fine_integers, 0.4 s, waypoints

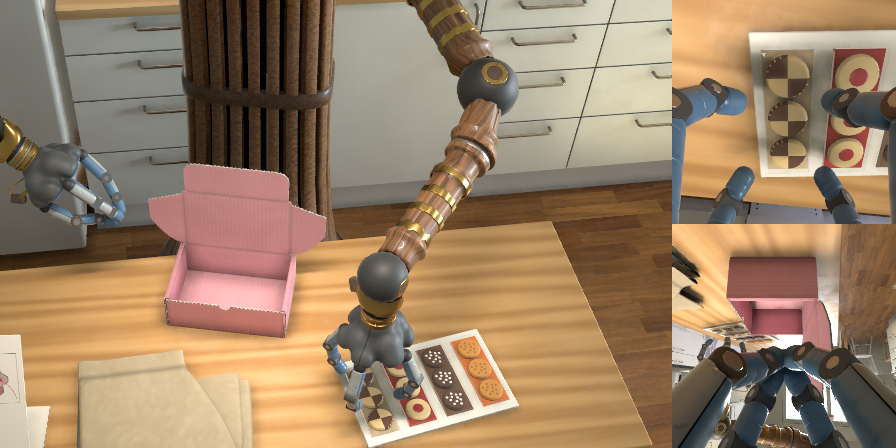R 559 -203 1056, 3 76 -64, -68 49 54, 2, tips 0 -11 180, 12 -1 181, 0 11 181, -11 0 181. L 800 302 922, -1 0 -100, -92 40 1, 94, tips 0 57 179, 57 0 179, 0 -56 179, -56 0 179. Base. Camera 1837 226 2365, -70 0 -71, -5 100 5
55883,-20266,105648,-9318,24026,10994,216,0,-1126,18006,1166,-54,18065,40,1050,18076,-1116,-32,18074,80041,30217,92231,17152,-26210,-149,9401,0,5712,17920,5651,-12,17914,-17,-5649,17922,-5636,8,17909,0,0,0

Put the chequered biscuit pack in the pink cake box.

55792,-20206,105608,-9321,24017,10997,0,0,-563,17720,465,-68,17664,122,265,17680,-317,-106,17673,79893,30227,91675,17138,-26324,-111,9413,0,5720,17918,5627,-12,17901,-17,-5610,17918,-5621,10,17893,12,-16,-10
